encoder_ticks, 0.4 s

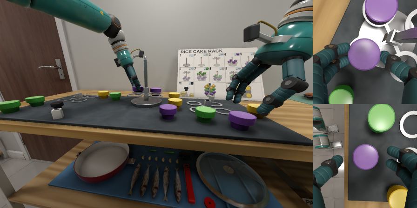R joints 134 100 -116 129 -68 55 -125, 397 -239 79, 7 35 -93, 98 -17 1, 69, tips 0 -44 146, 12 42 147, -12 42 147. L joints 115 34 -86 46 -63 72 -137, 671 25 78, 6 -35 -94, -98 -17 0, 44, tips 0 31 145, 12 -31 147, -12 -30 147. Torso joints 417. Camera 194 -10 143, 95 -10 -30, -11 -99 0
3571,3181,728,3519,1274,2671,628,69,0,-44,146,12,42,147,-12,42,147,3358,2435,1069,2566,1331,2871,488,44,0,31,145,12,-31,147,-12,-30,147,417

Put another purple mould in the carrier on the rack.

3571,3181,728,3519,1274,2671,629,70,0,-44,146,12,43,147,-12,43,147,3353,2432,1070,2562,1331,2870,479,30,0,23,143,12,-24,145,-12,-23,146,417
